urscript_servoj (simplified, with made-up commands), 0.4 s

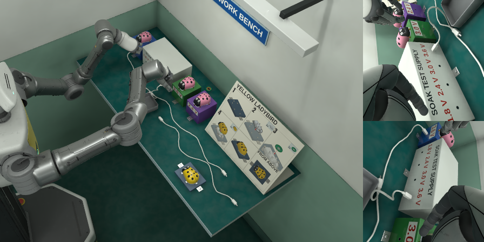R joints 97 14 -87 67 76 -48 -9, 769 176 143, 45 -24 -86, 19 97 -16, 11, tips 15 31 134, 16 70 135, 7 47 78, -11 43 71. L joints 36 25 15 111 24 -100 -62, 684 456 158, 45 53 -72, -64 75 15, 10, tips 16 -32 134, 16 -70 136, 7 -47 79, -11 -44 71. Torso joints 652. Base. Camera 276 -1080 1661, 25 55 -80, 94 -34 6
right: servoj([1.6997, 0.2394, -1.5134, 1.1623, 1.3247, -0.8360, -0.1509])
right: rq_move(227)
right: set_thumb([0.015, 0.031, 0.134])
right: set_index([0.016, 0.070, 0.135])
right: set_middle([0.007, 0.047, 0.078])
right: set_ring([-0.011, 0.043, 0.071])
left: servoj([0.6208, 0.4347, 0.2580, 1.9352, 0.4187, -1.7512, -1.0870])
left: rq_move(230)
left: set_thumb([0.016, -0.032, 0.134])
left: set_index([0.016, -0.070, 0.136])
left: set_middle([0.007, -0.047, 0.079])
left: set_ring([-0.011, -0.044, 0.071])
set_torso([0.652])
set_base([0.000, 0.000, 0.0000])

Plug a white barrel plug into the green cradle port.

right: servoj([1.6978, 0.3617, -1.5745, 1.2385, 1.2923, -0.9602, 0.0085])
right: set_middle([0.007, 0.047, 0.080])
left: servoj([0.6750, 0.2908, 0.0989, 1.9375, 0.0939, -1.7322, -0.8286])
left: set_thumb([0.016, -0.033, 0.134])
left: set_index([0.016, -0.070, 0.135])
set_torso([0.653])
set_base([0.000, 0.000, 0.0001])
